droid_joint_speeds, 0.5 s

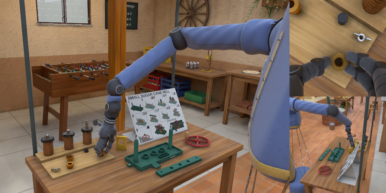R joints 89 36 -123 91 -48 -15 -126, 854 -266 40, 26 -1 -96, -1 -100 1, 28, tips 0 -25 176, 15 26 178, -15 26 177. Torso joints 853. Base. Camera 220 802 685, 34 -90 -27, -93 -36 3

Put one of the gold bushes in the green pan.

[0.09, 0.13, -0.01, 0.21, -0.01, -0.10, -0.03, 0.91, 0.000, 0.000, 0.000, 0.000, 0.000, 0.000, 0.000, 0.000, 0.000, 0.000, 0.000, 0.000, 0.000]
